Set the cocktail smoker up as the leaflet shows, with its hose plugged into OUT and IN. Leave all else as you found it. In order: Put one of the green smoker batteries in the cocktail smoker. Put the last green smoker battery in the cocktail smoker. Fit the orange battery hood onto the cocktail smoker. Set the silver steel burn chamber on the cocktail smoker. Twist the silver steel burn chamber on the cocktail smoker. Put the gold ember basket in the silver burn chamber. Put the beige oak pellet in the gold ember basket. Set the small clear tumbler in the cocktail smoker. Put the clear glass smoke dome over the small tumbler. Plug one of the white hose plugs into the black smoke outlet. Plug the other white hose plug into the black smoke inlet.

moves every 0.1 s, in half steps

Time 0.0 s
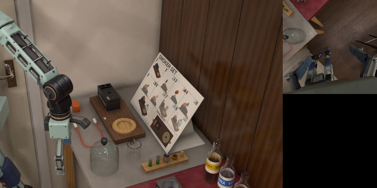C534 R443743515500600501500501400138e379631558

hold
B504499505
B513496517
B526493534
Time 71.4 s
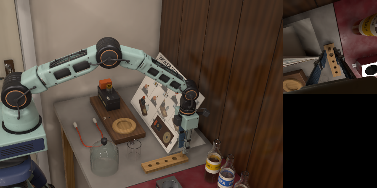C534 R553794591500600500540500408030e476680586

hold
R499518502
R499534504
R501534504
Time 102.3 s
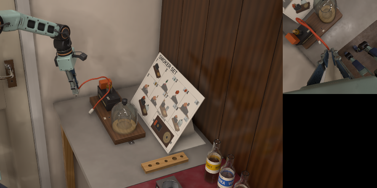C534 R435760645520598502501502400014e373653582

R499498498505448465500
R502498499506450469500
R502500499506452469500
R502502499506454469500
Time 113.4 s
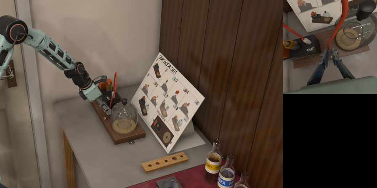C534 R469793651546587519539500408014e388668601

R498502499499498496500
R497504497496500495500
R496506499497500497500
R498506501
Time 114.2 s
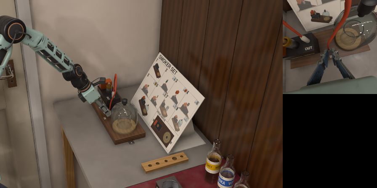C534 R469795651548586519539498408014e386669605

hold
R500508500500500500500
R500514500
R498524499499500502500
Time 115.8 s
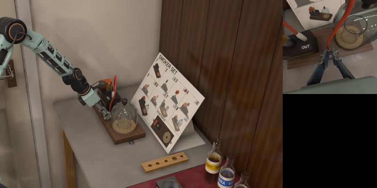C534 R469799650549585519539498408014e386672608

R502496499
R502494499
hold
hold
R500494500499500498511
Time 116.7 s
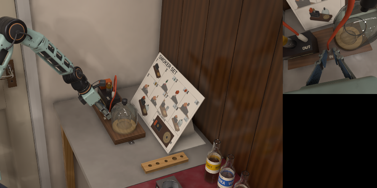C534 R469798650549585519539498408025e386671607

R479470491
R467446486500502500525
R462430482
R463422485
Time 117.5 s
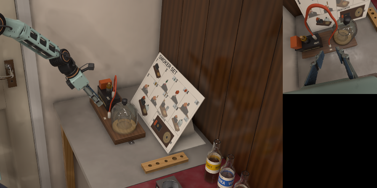C534 R458774646549585518539498408050e373656590

hold
hold
hold
hold
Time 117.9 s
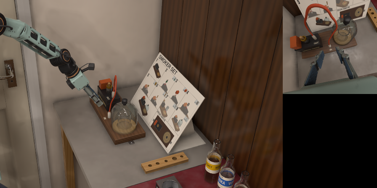C534 R458775646549585518539497408050e373656591

hold
hold
hold
hold
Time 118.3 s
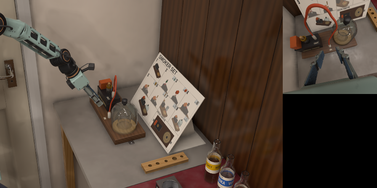C534 R458775646549585518539497408050e373656591

done
